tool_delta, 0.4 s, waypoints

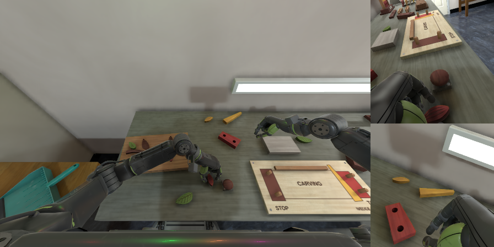R 334 462 339, -38 93 -2, -4 1 100, 0, tips 15 38 124, 16 56 126, 6 43 74, -10 40 66, -21 39 60. L 112 568 175, 9 91 -39, -99 3 -16, 21, tips 15 -22 124, 15 -73 126, 6 -43 74, -10 -40 66, -21 -39 60. Base. Head 0 49. Camera 1328, 0 75 66, 100 0 0

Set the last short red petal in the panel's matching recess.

R500500500t500500501i499500501m500500501r500500500l500500500 L500500500500500500492t500495500i500507500m500500499r500500500l500500500 B500500500 E500500
